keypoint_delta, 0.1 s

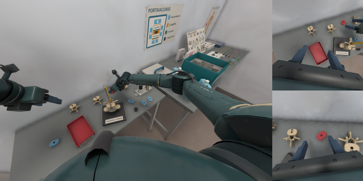R -176 496 495, -56 76 32, 53 3 85, 66. L -365 308 228, -5 90 43, 99 0 12, 66. Base. Camera 564, 0 72 69, 100 0 0

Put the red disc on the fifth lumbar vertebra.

R492511509497497501496496502 L500500500499501501499500500 B500500500
